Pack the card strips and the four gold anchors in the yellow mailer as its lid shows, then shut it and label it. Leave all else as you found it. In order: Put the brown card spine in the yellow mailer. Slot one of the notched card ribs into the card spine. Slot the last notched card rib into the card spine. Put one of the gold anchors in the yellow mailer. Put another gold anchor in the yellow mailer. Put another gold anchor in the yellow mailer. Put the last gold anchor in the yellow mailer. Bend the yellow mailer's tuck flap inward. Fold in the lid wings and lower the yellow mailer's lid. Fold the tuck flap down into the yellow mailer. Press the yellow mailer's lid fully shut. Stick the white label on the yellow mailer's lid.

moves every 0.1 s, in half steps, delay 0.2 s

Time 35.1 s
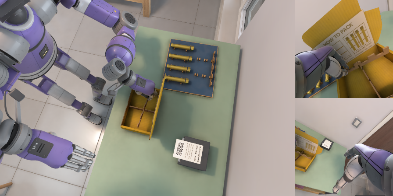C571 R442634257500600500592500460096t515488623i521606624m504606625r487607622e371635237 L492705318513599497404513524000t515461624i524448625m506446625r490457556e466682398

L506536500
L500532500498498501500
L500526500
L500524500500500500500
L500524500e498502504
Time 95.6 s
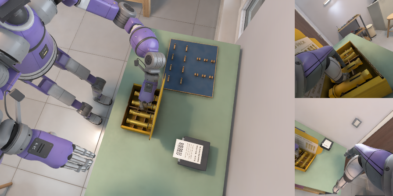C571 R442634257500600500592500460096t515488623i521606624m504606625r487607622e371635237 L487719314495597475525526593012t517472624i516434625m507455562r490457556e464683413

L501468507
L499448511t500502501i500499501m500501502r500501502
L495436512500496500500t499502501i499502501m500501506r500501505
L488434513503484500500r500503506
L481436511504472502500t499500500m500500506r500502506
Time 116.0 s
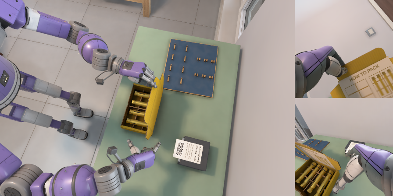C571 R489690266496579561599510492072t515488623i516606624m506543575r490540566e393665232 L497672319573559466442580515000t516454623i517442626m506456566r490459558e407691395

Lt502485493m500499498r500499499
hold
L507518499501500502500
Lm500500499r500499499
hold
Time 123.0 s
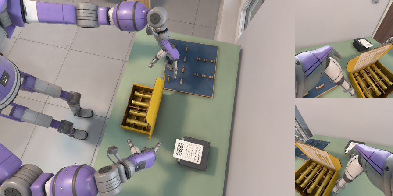C571 R489690267496579561599510492072t515488623i515606624m506543575r490540566e394665232 L509690342467579449410490541072t515512623i515394624m506457575r490460566e431659391

R484500524 L475500487
R478500517 L472500495
R474500519500506500500 L469502495500496500500
R475500529499510498500 L467502486500490500500
R480500544497516500500 L462500472502484499500
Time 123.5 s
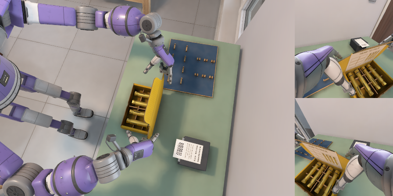C571 R487690275497579561599510492072t515488623i515606624m506543574r490540566e392667232 L502690336468580449409490540072t515512623i515394624m506457574r490460566e427666394

R484500558497520497500e492512499 L459500456499480496500
R489506560494520487500 L462508453498480486500m499500501e467540520
R490516546493516477500 L469516464496484477500
R483526538492508470500 L468526472492492470500i502504502m499499501
R475536529492502467500i503496502 L466536485490500467500i503505502
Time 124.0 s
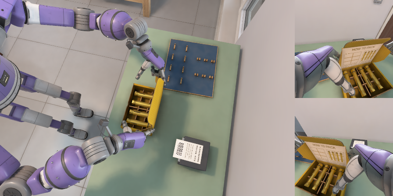C571 R483691283510581558597506475073t515488623i513609622m506543574r490540566e388671230 L495691331481581444403494525073t515512623i513391622m506457574r490460566e420675401

R472542519492498467500i502496502m501501501 L466544498491502468500i503505502
R471544515493496474500i502496502 L469546501493504474500m500499502
R474544509495488488500m500501502 L476544505500510487500
R479540503497480503500 L482538510504518499500
R486528496499476514500 L491526511508524512500m501500501
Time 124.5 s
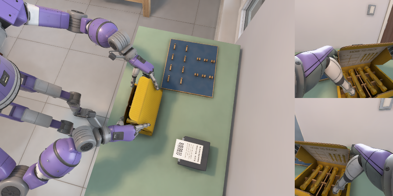C571 R478698288533579552594479472072t515488623i516606624m507544574r490540566e376682231 L488699328504579438404521521071t515512623i516395624m505456574r490460566e406687408

R492514494500476521500i499499500 L498514510509524519500
R496504495i498499500 L500504506506516513500
R497506497499494508500m500499499 Li499504501
L497504500503502503500m500500499
Ri497498501 Li498506502
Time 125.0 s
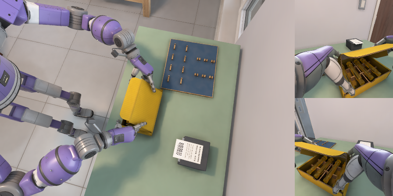C571 R474703288518581556598486488072t515488623i517606624m506544575r490540566e377676226 L485704330489581442408513537073t515512623i517392623m506456575r490460566e409683410

Li498508502
Li498510503
Ri497495501 Li498511503
Li499512503
Li499513503
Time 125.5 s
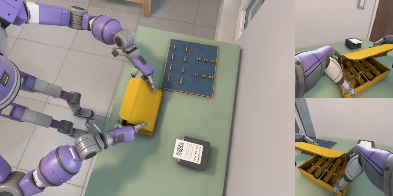C571 R474704288517581556599487489073t515488623i516607623m506543574r490540566e377676226 L485704330488581443408513538073t515512623i516393623m506456574r490460566e409683410

Ri499496502 L498504501i499513503
Li499513503
hold
hold
Li500510502
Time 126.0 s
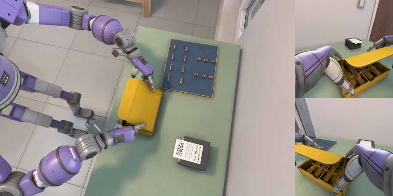C571 R474704288516582556599488489071t515488623i514605624m506543574r490540566e377676226 L485704330487581443408512538070t515512623i515398624m506456574r490460566e409683410

hold
Ri500499500
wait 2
Ri500499500 Li500509502
Ri500500499
Ri500499500
Ri500498501
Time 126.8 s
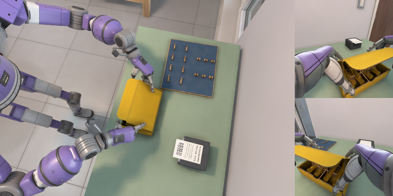C571 R474704288516582556599488489071t515488623i515604624m506543574r490540566e377676226 L485704330487581443408512538069t515512623i515399625m506456574r490460566e409683410

Ri500499501
Ri501500501 Li501509502
Ri501500500
Ri501500500
Ri500501500
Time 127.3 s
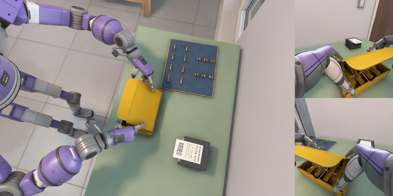C571 R474704288516582556599488489071t515488623i515604624m506543574r490540566e377676226 L485704330487581443408512538069t515512623i515399625m506456574r490460566e409682410

Ri500502500
Li500509502
hold
hold
Li499509502
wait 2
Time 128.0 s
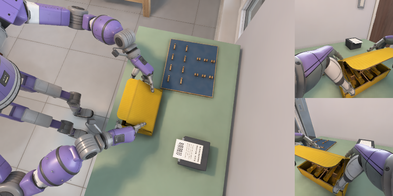C571 R474704288516582556599488489071t515488623i516604624m506543574r490540566e377676226 L485704330487581443408512538069t515512623i515400625m506456574r490460566e409682410

hold
hold
hold
hold
hold
hold
hold
Li500509502
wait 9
Li500508501
hold
hold
R489494478t500503501i499497501e486484481 L499500508503502516500i500508502
R479486455499498498500t500508501i499491501 L502498514508504530500i500509502
R472476450493492492500t500511501i500488501 L503500516510508536500
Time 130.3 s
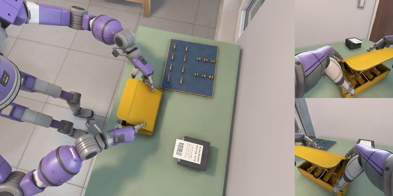C571 R474704288516582556599488489071t515488623i516604624m506543574r490540566e377676226 L485704330487581443408512538069t515512623i515400625m506456574r490460566e409683410

R470470465485486486500t500512500i500488500 L502504511510510533500
R473466484480482483500t500512500i500490500 L501504510507508523500
R476466497476478481500t500512500i500489500
R477468504476478481500t500514500i500489500 Li497509502
R477468504476478481500t500512500i500489500
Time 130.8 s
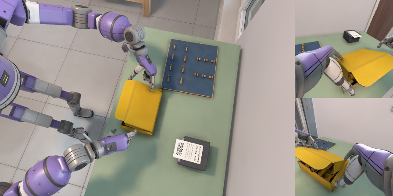C571 R467698279519585549598479498048t515503624i515588626m506543574r490540566e370668217 L485703333464578449411488544069t515512623i517400625m506456574r490460566e417676405

R477468501476478481500t500511500i500488500
R477468504477478480500t500509500i500494500 Li496509501
R477468504477478480500t500503500 Li496508501
R477470507475480480500t501506499i501490498m500500499r500500499 Li496507501
R480472517476488478500t499500500i500497500m500501500
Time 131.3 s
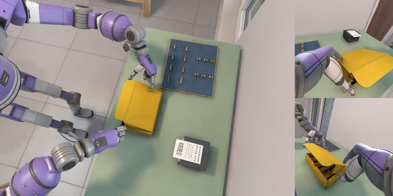C571 R462690279526590535591465523022t515520624i515572626m506543574r490540566e366662213 L485703333463578449411487545069t515512623i516401626m506456574r490460566e417676405

R486476530478498477500t500503499i500496499
R497486548485512479500t501511498i501491498m500500498r500501498 Li498506501
R507496557493526482500t500501500i499502500m500500501r500500501
R515502561500534484500m500500501r500500501 Li498505500
R517506559501536483500
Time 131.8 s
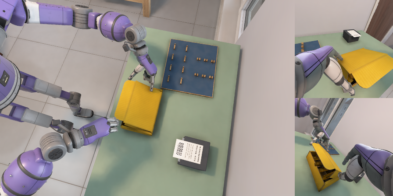C571 R458684284541589518582455536013t515526623i516565624m506544574r490540565e366664214 L485702333463578449411487545069t515512623i515401626m506456574r490460566e417676405

R518506558503536485500e543576587
R517506559501536486500 Li498505501
R517506559501536486500 Li498506501
R517508562501536486500
R517508559501536486500 Li498507501
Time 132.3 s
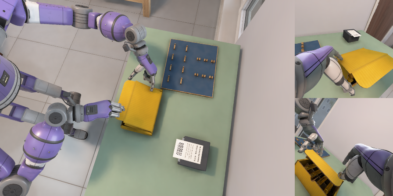C571 R463684298556583504582444510017t515525624i515569625m506544575r490540566e377684234 L485703333463578450411487545069t515512623i515401625m506456574r490460566e417676405

R516506558501534486500e532532604 Li498508502
R513504549501528489500
R512502535501522492500
R507502520 Li499507501
R502502506499504498500 Li499506501
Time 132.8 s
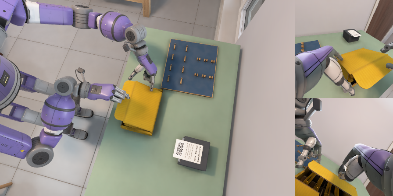C571 R467686312564576487574435485017t515525624i515569625m506544575r490540566e385695260 L485703333463578450411487545068t515512623i515402626m506456574r490460566e417676405

hold
R500500500 Li498505501
hold
Li499505500
Li499504500
hold
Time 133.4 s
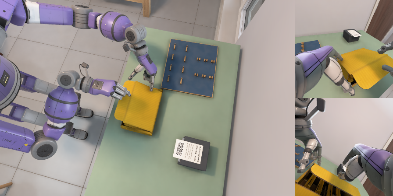C571 R468686315565574483572433482017t515525624i515569625m506544575r490540566e386696265 L485703333463578450411487545068t515512623i515402626m506456574r490460566e417676405

hold
hold
Li499505501
Li499506501
hold
Li499507501
Li499507502
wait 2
L498506501
Li499506501
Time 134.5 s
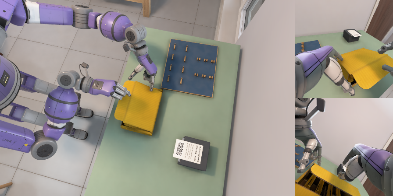C571 R468686315565574483572433482017t515525624i515569625m506544575r490540566e386696265 L485703333463578450411487544068t515512623i515402626m506456574r490460566e417676405

Li499505500
Li498504500
Li498503500
hold
Li499504501
Li499505501
hold
hold
hold
Li499505501
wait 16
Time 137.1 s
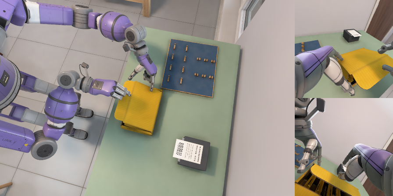C571 R468686315565574483572433482017t515525624i515569625m506544575r490540566e386696265 L485703333463578450411487544068t515512623i515402626m506456574r490460566e417676405

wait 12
R497508500
R496516501
R496522501
R496524501500498500500
R498530501
R503536500
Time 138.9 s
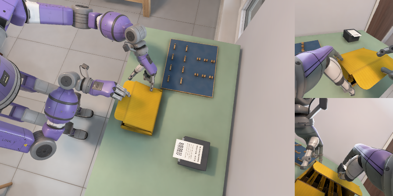C571 R468689315565574483572433482017t515525624i515569625m506544575r490540566e385697265 L485703333463578450411487544068t515512623i515402626m506456574r490460566e417676405

R509534498
R512530495e498498494
R515522495t500499501 Li500501500
R519520494t500498501 Li500492498
R522516494 Li501489497
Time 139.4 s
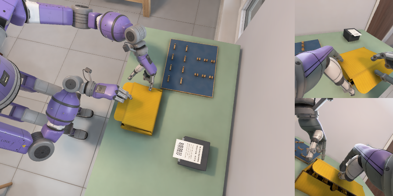C571 R469697314565574484572433482016t515525624i515569625m506544575r490540566e382698264 L484703334463578450411486544066t515512623i514407627m506456574r490460566e417676405

R522512494 Li501490498
R522508494
R523508493 Li500498500
hold
hold
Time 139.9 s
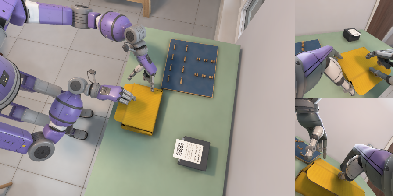C571 R473699314565575484572433482017t514524624i515569625m506544575r490540566e383697264 L484703334463578450411486544072t515512623i515395624m506456574r490460566e417676405

Rt500497501
hold
Rt500496501
hold
hold
Rt500495500
hold
hold
R504506499t501494501
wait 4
